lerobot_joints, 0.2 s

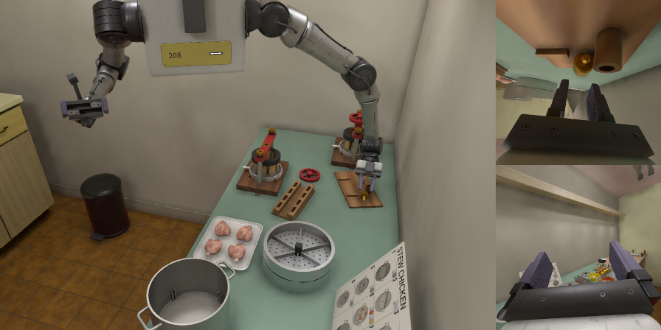R joints -59 10 25 139 -8 44 35, 199 -324 1330, 82 28 49, 28 -96 9, 94. L joints -1 63 -91 48 -125 -53 16, 133 619 889, 62 -29 -73, 43 90 0, 32. Torso joints 741. Base. Camera 1226 -27 1757, -83 13 -54, 16 99 0
{"right_j1.pos": -58.9, "right_j2.pos": 10.0, "right_j3.pos": 25.1, "right_j4.pos": 139.0, "right_j5.pos": -8.5, "right_j6.pos": 43.8, "right_j7.pos": 35.3, "right_grip.pos": 100, "left_j1.pos": -0.9, "left_j2.pos": 63.0, "left_j3.pos": -91.4, "left_j4.pos": 47.7, "left_j5.pos": -125.4, "left_j6.pos": -52.6, "left_j7.pos": 16.1, "left_grip.pos": 34, "t1.pos": 740.7, "forward.pos": 0.0, "left.pos": 0.0, "turn_left.pos": 0.0}

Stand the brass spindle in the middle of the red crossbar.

{"right_j1.pos": -58.9, "right_j2.pos": 10.0, "right_j3.pos": 25.2, "right_j4.pos": 139.0, "right_j5.pos": -8.4, "right_j6.pos": 43.8, "right_j7.pos": 35.3, "right_grip.pos": 100, "left_j1.pos": -1.0, "left_j2.pos": 60.8, "left_j3.pos": -91.6, "left_j4.pos": 44.4, "left_j5.pos": -125.5, "left_j6.pos": -53.3, "left_j7.pos": 17.3, "left_grip.pos": 34, "t1.pos": 740.6, "forward.pos": 0.0, "left.pos": 0.1, "turn_left.pos": 0.0}
